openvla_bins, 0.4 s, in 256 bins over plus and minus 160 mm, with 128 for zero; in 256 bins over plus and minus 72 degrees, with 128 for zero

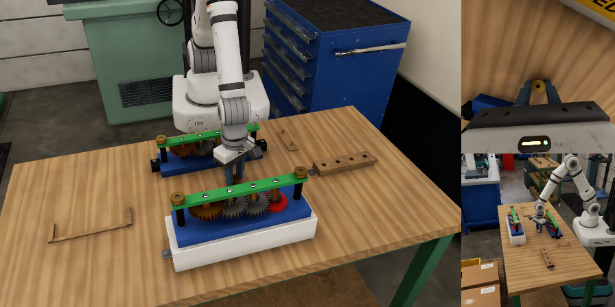R 11 67 1041, 1 78 63, -73 43 -52, 29. Base. Camera 724, -1 -78 -63

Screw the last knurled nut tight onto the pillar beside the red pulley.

128 122 123 128 128 128 0 128 128 128
